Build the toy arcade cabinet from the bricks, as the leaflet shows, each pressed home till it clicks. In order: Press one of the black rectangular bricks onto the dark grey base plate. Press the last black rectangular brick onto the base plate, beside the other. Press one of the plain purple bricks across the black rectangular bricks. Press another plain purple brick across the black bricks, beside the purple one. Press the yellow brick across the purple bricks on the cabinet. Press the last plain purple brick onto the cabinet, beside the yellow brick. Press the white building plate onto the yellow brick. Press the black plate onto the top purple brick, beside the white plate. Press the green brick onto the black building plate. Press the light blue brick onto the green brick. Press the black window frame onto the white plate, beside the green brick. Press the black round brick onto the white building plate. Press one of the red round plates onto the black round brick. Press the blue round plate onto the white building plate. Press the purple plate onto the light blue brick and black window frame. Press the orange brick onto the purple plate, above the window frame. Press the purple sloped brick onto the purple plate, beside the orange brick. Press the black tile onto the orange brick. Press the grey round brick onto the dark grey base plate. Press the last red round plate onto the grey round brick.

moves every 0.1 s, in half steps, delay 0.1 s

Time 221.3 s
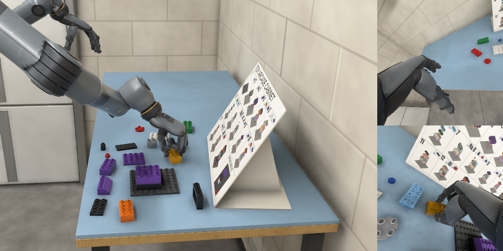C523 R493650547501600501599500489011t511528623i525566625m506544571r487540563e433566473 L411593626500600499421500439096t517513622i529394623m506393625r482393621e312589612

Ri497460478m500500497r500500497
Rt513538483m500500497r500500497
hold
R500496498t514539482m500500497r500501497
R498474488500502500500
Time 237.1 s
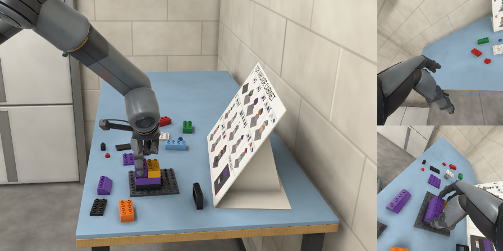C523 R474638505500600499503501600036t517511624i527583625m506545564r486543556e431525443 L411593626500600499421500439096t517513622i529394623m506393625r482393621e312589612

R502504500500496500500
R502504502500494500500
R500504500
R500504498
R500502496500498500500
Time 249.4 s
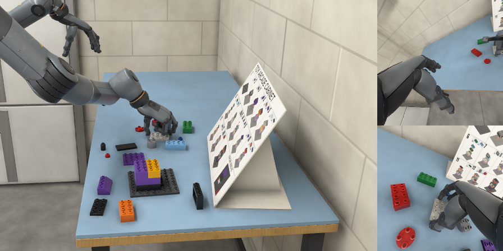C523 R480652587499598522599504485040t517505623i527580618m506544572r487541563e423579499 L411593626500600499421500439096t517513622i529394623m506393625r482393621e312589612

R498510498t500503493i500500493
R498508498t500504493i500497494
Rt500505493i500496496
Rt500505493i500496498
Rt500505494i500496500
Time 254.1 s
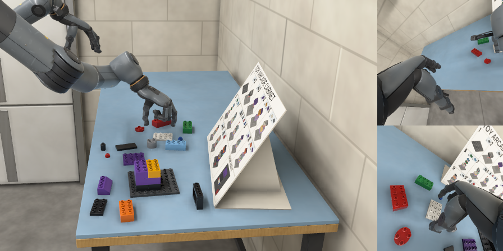C523 R480643587499600501599501485048t517503623i528590624m506544575r487540567e426575506 L411593626500600499421500439096t517513622i529394623m506393625r482393621e312589612

R514524494514496500500
R514530494518498499500
R508532496520500499500
R504528496518500499500
R502524496516500500500
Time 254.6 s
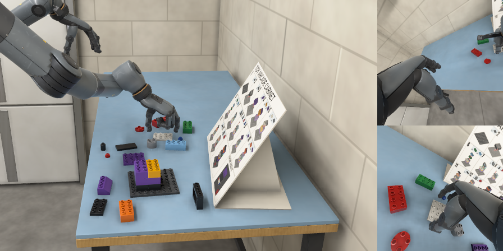C523 R482650586499599514599503487048t517503623i528590624m506544575r487540567e424578501 L411593626500600499421500439096t517513622i529394623m506393625r482393621e312589612

R502516498510500500500e502502488
R500510498
R500506500502500500500
hold
hold
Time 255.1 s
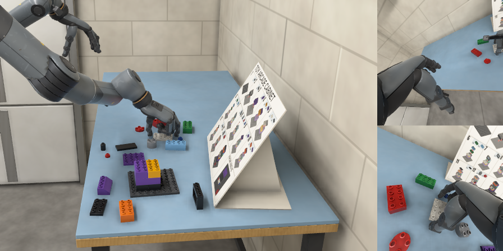C523 R483652586500598521599503487048t516503623i527589624m506544575r487540567e424578499 L411593626500600499421500439096t517513622i529394623m506393625r482393621e312589612

R498510500t501502498i500497496
R498514500t501505493i500495493
R498514500t501506493i500495493
Rt500506493i500496493
R502506500t500506493i500496493
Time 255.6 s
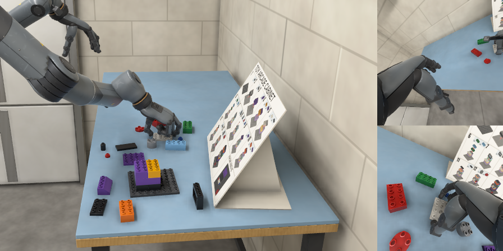C523 R483654586499598521599503487039t518508616i527583616m506544575r487540567e424579500 L411593626500600499421500439096t517513622i529394623m506393625r482393621e312589612

Ri500495493
Rt500505501i500496501m500500499r500500499
R498500500m500500498r500500498
Rt500506499i500494499
Rt500506497i500493496m500500498r500500498
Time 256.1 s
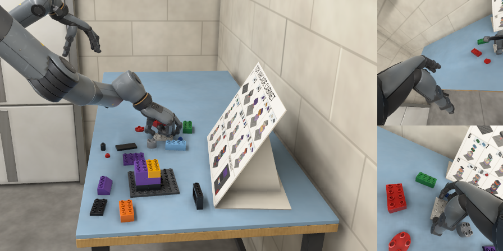C523 R483653586500598521599503487034t517512613i527581614m506544573r487540565e424578500 L411593626500600499421500439096t517513622i529394623m506393625r482393621e312589612

Rt500506497m500500498
Rt500508498i499492497r500501498
Rm500500498
Rt501509499i499490498
hold
Rt501511498i499489497m500500499r500500499
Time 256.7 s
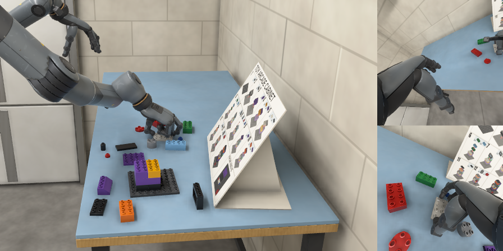C523 R483654586500598521599503487034t517512611i527581612m506544570r487541562e424579500 L411593626500600499421500439096t517513622i529394623m506393625r482393621e312589612

hold
Rt501512498i499488497
hold
Rt501514498i499486496m500500499r500500499
hold
Rt502515497i499485495m500500499
R500496500
R500472500t502517497i499484495m500500499r500500499
R502442496500496500500
R515424480500478500500t502518497i499482495m500500499
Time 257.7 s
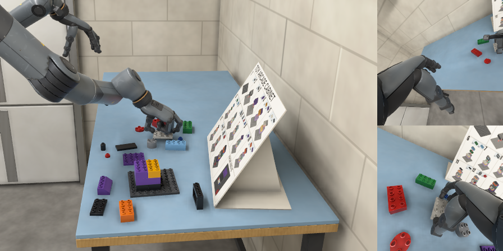C523 R483648586499598521599503488034t517512611i527581612m506544568r487541560e425578497 L411593626500600499421500439096t517513622i529394623m506393625r482393621e312589612

R531422459500460500500t502519496i499482494e540458419
R544434439500452500500e541446407
R552452425500448500500t502521496i498481494m500500499r500501499e533440407
R550464415500446502500
R545468409500446502500t503522495i498479493
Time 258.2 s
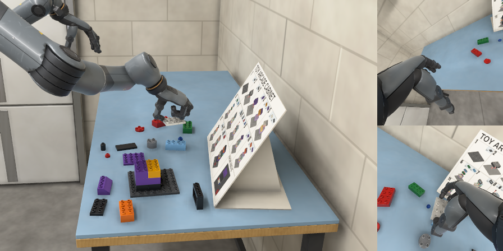C523 R494632569491598518595503532034t516512612i527581612m506544567r487542559e435563473 L411593626500600499421500439096t517513622i529394623m506393625r482393621e312589612

R535476403500446502500
R525482401500446502500t503523494i498478492m500500499r500500499
R511484402500448500500
R501488404500450500500t504525494i498477492
R487494404500450502500
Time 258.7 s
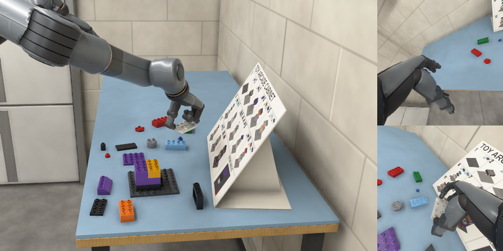C523 R498627539482598510565504576034t516512612i527581612m506544566r487542558e437542457 L411593626500600499421500439096t517513622i529394623m506393625r482393621e312589612

R475496403500448502500t504526493i498476491m500500499
R461500405500448502500
R453504411500448502500t504527492i498474490r500501499
R454510421500452502500
R456514431500456502500t505529491i498473489m500501499
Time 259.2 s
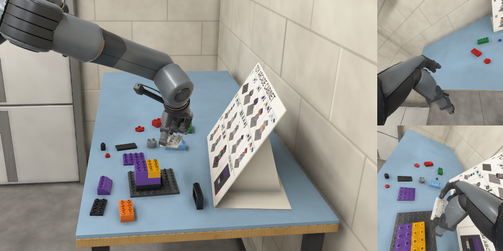C523 R488628517480598502527504596034t516512612i527581612m506544565r486543558e432537447 L411593626500600499421500439096t517513622i529394623m506393625r482393621e312589612

R462520445500462502500
R473522457498470502500
R483520472498476502500
R492518484500482502500
R496512494
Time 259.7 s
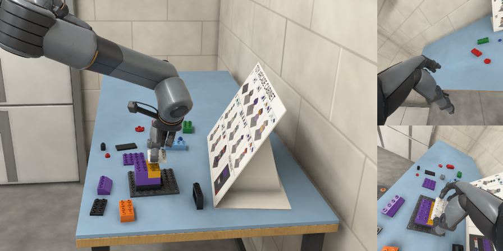C523 R481633507479598496500504600035t516512612i527581612m506545564r486543557e430540445 L411593626500600499421500439096t517513622i529394623m506393625r482393621e312589612

R500504498498498500500
hold
hold
hold
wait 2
R500502500502496500500
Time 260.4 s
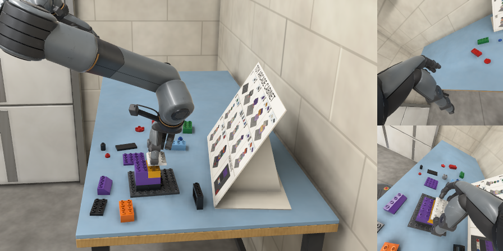C523 R481634506479598495499505600034t517512612i527581612m506545564r486543557e431540446 L411593626500600499421500439096t517513622i529394623m506393625r482393621e312589612

R498504500502494500500
R498510500502496500500
R500514498e504504506
R500510498
R500506500
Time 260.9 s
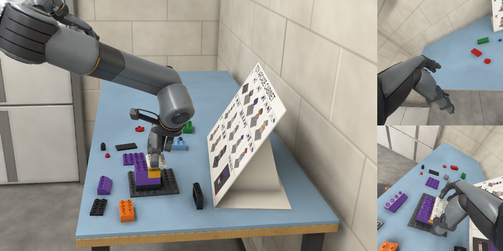C523 R481636506479598496496503600034t517512612i527581612m506545564r486543557e431542447 L411593626500600499421500439096t517513622i529394623m506393625r482393621e312589612

R500508500
R500510500t505530490i497472488m500500499r500500499
hold
hold
hold
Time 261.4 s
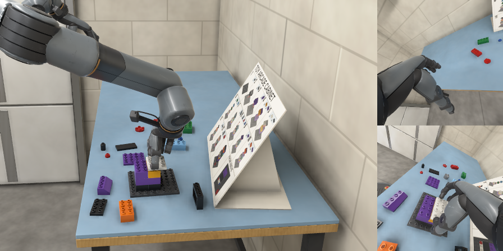C523 R481637506480598496496503600034t517512612i527581612m506545563r486543557e431542447 L410593626500600499421500439096t517513622i529394623m506393625r482393621e312589612

R498506502
R498504502
hold
R496504498
R498504496
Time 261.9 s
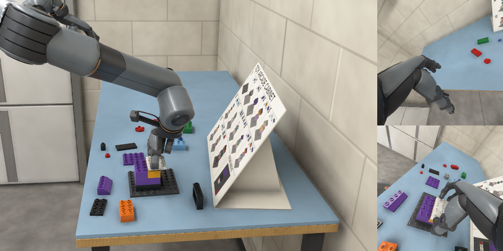C523 R481637507480598496496503600034t517512612i527581612m506545563r486543557e431542447 L411593626500600499421500439096t517513622i529394623m506393625r482393621e312589612

hold
R502504496
R504504498
R504504500
R502504502
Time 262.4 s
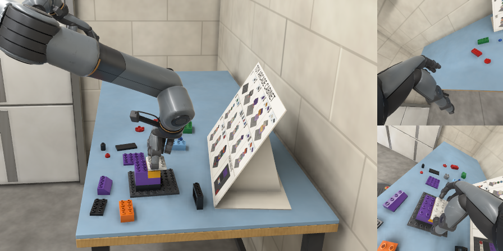C523 R481637506479598496496503600034t517512612i527581612m506545563r486543557e431542447 L411593626500600499421500439096t517513622i529394623m506393625r482393621e312589612

R500504502
R498506500
R496510500
R496518500
R498524500498500500500
R498530500t503530491
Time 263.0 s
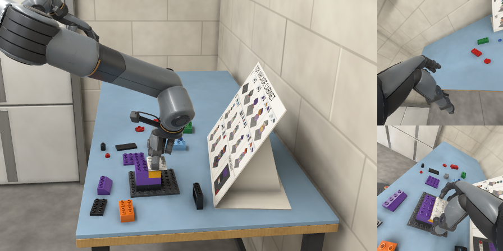C523 R481637506480598495496504600035t517512612i527581611m506545563r486543557e431543448 L410593626500600499421500439096t517513622i529394623m506393625r482393621e312589612

R498534500496498502500
R498536500
R498536500496500502500
R498536498
hold
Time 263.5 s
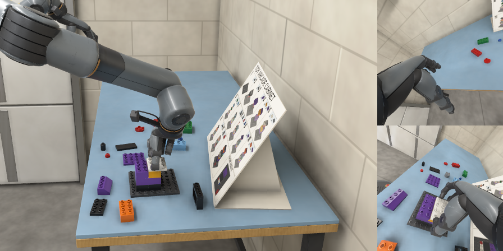C523 R481638507481598492495507600036t517511612i527580610m506545563r486543557e432544449 L410593626501600499421500439096t517513622i529394623m506393625r482393621e312589612

hold
hold
R498518496t501517497i499486497
R498502496t500501500i500500501
R498500498t500499502i500501502
R498500498t500498502i500502503
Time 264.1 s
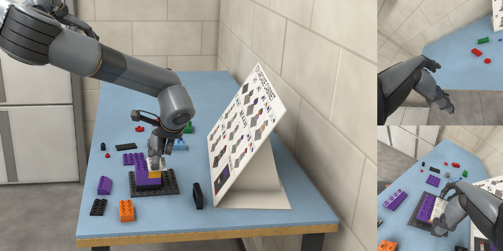C523 R481638507479598492495507600036t517510612i527580611m506545563r486543557e432543448 L411594626500600499421499439096t517513622i529394623m506393625r482393621e312589612

Rt500497504i500503504
R496496498t500496504i500503504
R498474498502498496500t500494508i501510512m500499504r500499504
R496448502504492490500t500492508i501508510m500498507r500499505
R476428513504474488500m500499508r500499505
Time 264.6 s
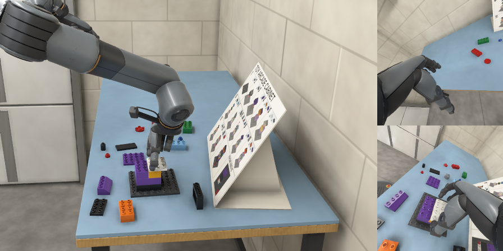C523 R481632507483598493493506600049t517502622i528592624m506544567r487542560e430538445 L411593626500600499421500439096t517513622i529394623m506393625r482393621e312589612

R455418527506458490500t500498502i500501501m500500506r500499505e498444486
R445422536506452492500m500501505r500499505
R441430538506454492500r500499504
R443444536508460492500m500500502
R447454531510464494500
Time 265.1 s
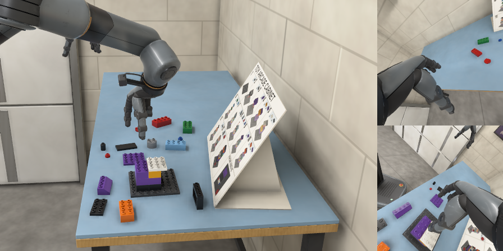C523 R467612516496600495454503589052t517500624i528593625m506544575r487540566e429524441 L411593626500600499421500439096t517513622i529394623m506393625r482393621e312589612

R455468525510472496500
R463478521508478494500
R472490515506486496500
R484494512502492500500
R492498506500496502500
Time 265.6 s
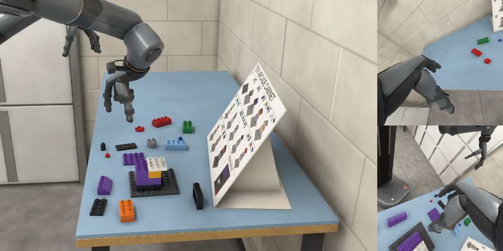C523 R458607521501600500439500579052t517500624i528593625m506544575r487540566e428521440 L411593626500600499421500439096t517513622i529394623m506393625r482393621e312589612

hold
hold
hold
B503500500
B512500501
B523500504
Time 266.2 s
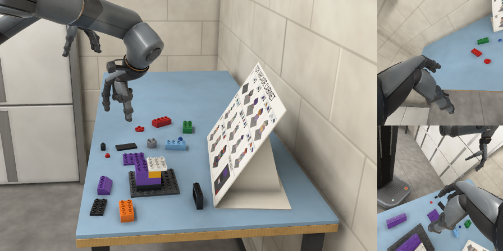C523 R458606521500600500439500579052t517500624i528593625m506544575r487540566e429521441 L411593626500600499421500439096t517513622i529394623m506393625r482393621e314589613

B534500508
B544501511
B553501512
B559501510
B562501509
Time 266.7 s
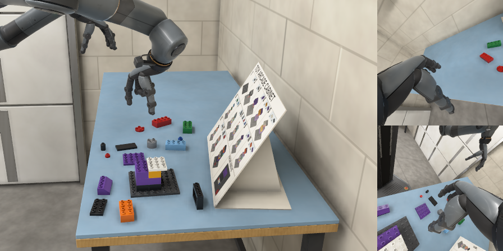C523 R476607539500600500437500577052t517500624i528593625m506544575r487540566e451521460 L427593643500600499422500437096t517513622i529394623m506393625r482393621e331589629

B564501510
B563501509
B559501508
B554501507
B545501506
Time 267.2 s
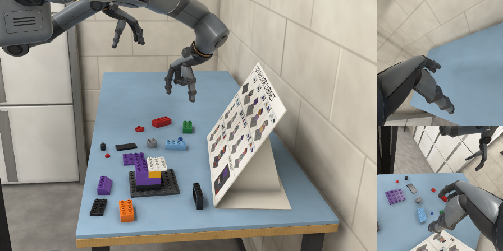C523 R503607566500600500434500575052t517500624i528593625m506544575r487540566e479521486 L450594668500600499425499434096t517513622i529394623m506393625r482393621e354589650

B536501504
B525501502
B513500499
B504500496
B500500491
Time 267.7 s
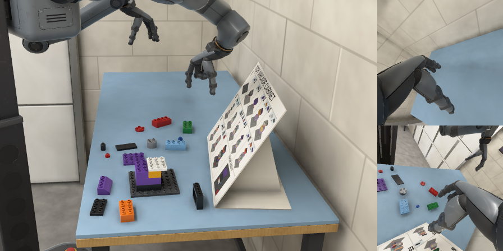C523 R513607578500600500433500574052t517500624i528593625m506544575r487540566e489521494 L459594679500600499426499433096t517513622i529394623m506393625r482393621e362589658

B499500482
B500500473
L504502500 B500500465
B500500458
R500500496 B500500450
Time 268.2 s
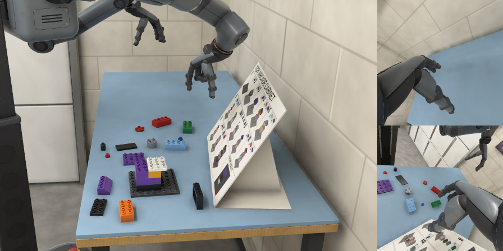C523 R513607565500600500440500580052t517500624i528593625m506544575r487540566e480521483 L469594671500600499420500440096t517513622i529394623m506393625r482393621e371589659

B500500444
L500498498 B500500437
B500500432
B500500427
L500500498 B500500424
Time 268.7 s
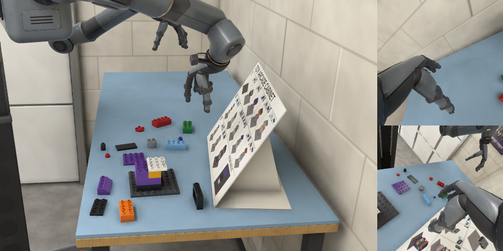C523 R509607534500600500460500592052t517500624i528593625m506544575r487540566e456521461 L490593648500600499408500460096t517513622i529394623m506393625r482393621e394589658

B500500421
B500500420
B500500419
R498500500 B499500418
B499500418
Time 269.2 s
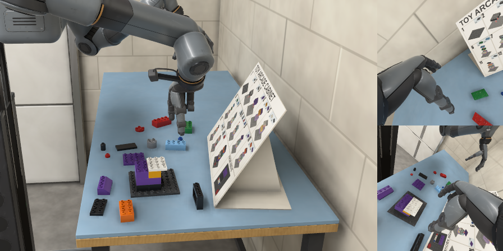C523 R493607497500600500490500599052t517500624i528593625m506544575r487540566e421521444 L509593611500600499401500490096t517513622i529394623m506393625r482393621e421589650

B500500421
B501500425
B500500429
B500500434
B500500440
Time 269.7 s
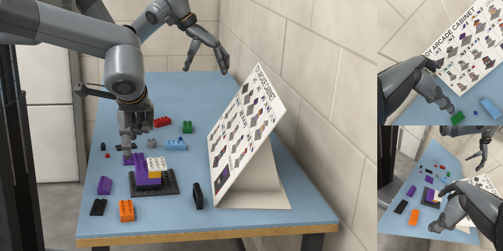C523 R467607468500600500518500598052t517500624i528593625m506544575r487540566e384521437 L516593572499600499402499519096t517513622i529394623m506393625r482393621e442589636

R500498502 B500500445
L500500502 B500500452
B500500460
R502500502 B500500469
L500500504 B500500477
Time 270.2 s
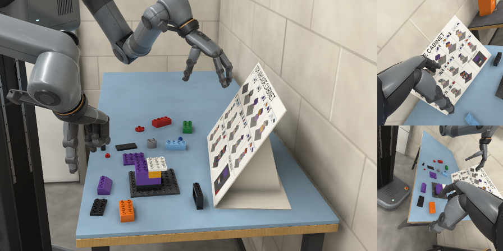C523 R447607454500600500536500593052t517500624i528593625m506544575r487540566e362521439 L514593547499600500407500537096t517513622i529394623m506393625r482393621e453589624

R502500502 B500500486
R502500502 L500500504 B500500494
L502500502
hold
hold
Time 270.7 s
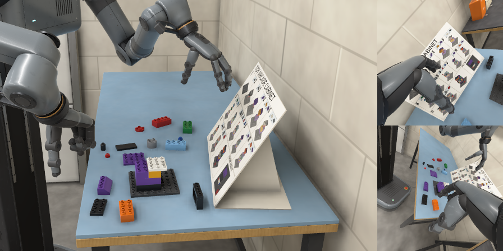C523 R443607451500600500540500592052t517500624i528593625m506544575r487540566e358521439 L513593543499600500408500540096t517513622i529394623m506393625r482393621e454589622

hold
R504516516500492500500t500502500i500498500
R509538534500486500500t500504500i500497500
R511564546500484500500t500515501i499486501m500500498r500500498
R513582550500484500500t500502500i500498500m500500499r500500501
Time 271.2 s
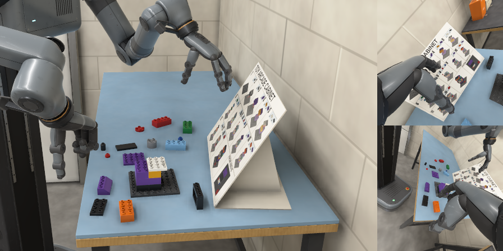C523 R445613456500600500534500594048t517503624i528590625m506544575r487540566e361530438 L513593543499600500408500540096t517513622i529394623m506393625r482393621e454589622

R516590554500486500500t500498499i500502499m500500501r500500501
R516586554498486498500t500494499m500500501r500500501
R514576554498488498500
R511562550500490500500
R509548542500490500500
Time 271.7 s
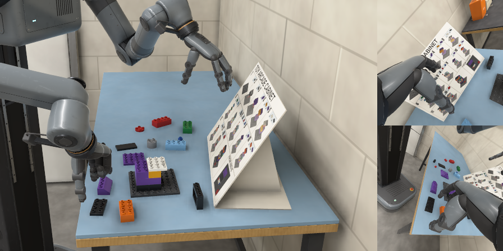C523 R448636471500600500521500598047t517503623i527589624m506544575r487540567e370549441 L514593543499600500408500540096t517513622i529394623m506393625r482393621e454589622

R509534536498492498500
R507522528
R507510520500498500500e512506502
R502502510500498500500
hold
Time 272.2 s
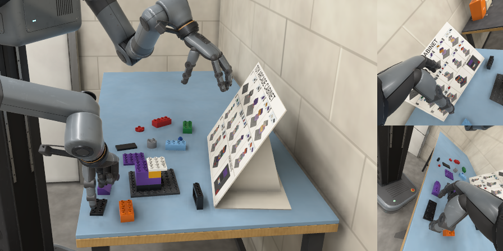C523 R451643479500600500515500599047t517503623i527590624m506544575r487540567e373554442 L513593543499600500408500540096t517513622i529394623m506393625r482393621e454589622

hold
R500500500
hold
hold
R498512502500500508500
R496526506500498516500
